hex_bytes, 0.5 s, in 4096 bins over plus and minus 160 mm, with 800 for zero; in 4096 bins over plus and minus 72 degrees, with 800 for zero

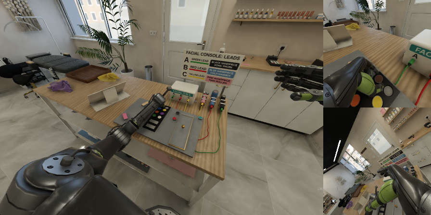R 286 109 219, -87 10 48, 47 -10 88, 96, tips 15 -12 123, 21 106 124, 4 106 125, -13 107 122, -28 104 102. L 0 530 658, 38 86 34, 66 1 -76, 17, tips 15 -24 124, 15 -70 125, 6 -44 68, -10 -42 59, -22 -41 54. Base. Camera 570, 0 65 76, 100 0 0

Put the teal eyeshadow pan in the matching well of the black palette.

80080080080080080000080080080080080080080080080080080080080080080091192371D7B87FE879BE17FF84280C8007BB8018017FF82880281384A806809840800800800
